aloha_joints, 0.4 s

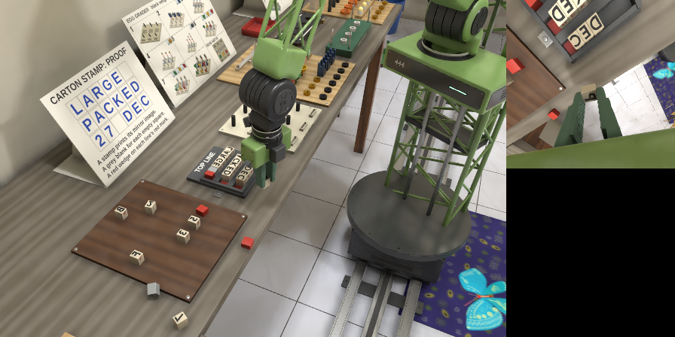R joints -5 46 110 0 23 89, 814 72 887, 0 0 -100, -99 -11 0, 21. Torso joints 708. Base. Camera 1324 701 1611, -46 -61 -64, -80 60 0
[-0.095, 0.807, 1.923, 0.000, 0.410, 1.555, 0.20, 0.708, 0.000, 0.000, 0.000]

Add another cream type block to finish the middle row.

[-0.026, 0.779, 1.969, 0.019, 0.398, 0.870, 0.11, 0.708, 0.000, 0.000, 0.000]
